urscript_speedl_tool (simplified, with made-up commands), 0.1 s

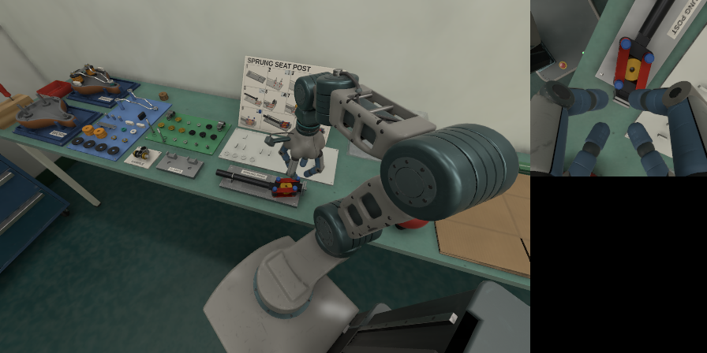R 105 513 427, 0 100 1, 54 -1 84, 38, tips 0 -29 157, 28 0 158, 0 28 158, -28 0 158. Camera 1461, 0 79 61, 100 0 0

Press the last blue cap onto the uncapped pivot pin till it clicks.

speedl(in_tool([-0.001, 0.000, -0.006, 0.00, 0.00, 0.00]), a=5)
rq_move(195)
set_thumb([0.000, 0.000, 0.000])
set_index([0.000, 0.000, 0.000])
set_middle([0.000, 0.000, 0.000])
set_ring([0.000, 0.000, 0.000])
